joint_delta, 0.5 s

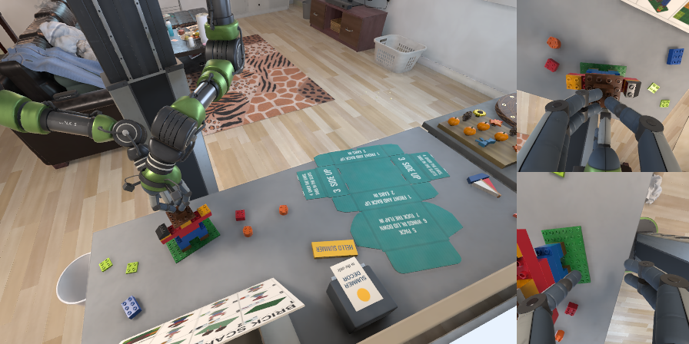R joints -60 -37 107 -42 -55 -102, 209 -117 122, 0 0 -100, -100 -5 0, 61, tips 0 -40 146, 12 38 146, -12 38 146. L joints -46 -5 99 28 -65 134, 320 -102 206, -1 0 -100, 5 -100 0, 4, tips 0 11 146, 12 -9 146, -12 -10 147. Torso joints 838. Base. Camera 783 -97 735, -60 33 -73, 54 84 -6

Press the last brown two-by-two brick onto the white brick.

R503500501501501497501t500500500i500500500m500500500 L498498485503515493503t500500500i500496502m500497502 B500500500
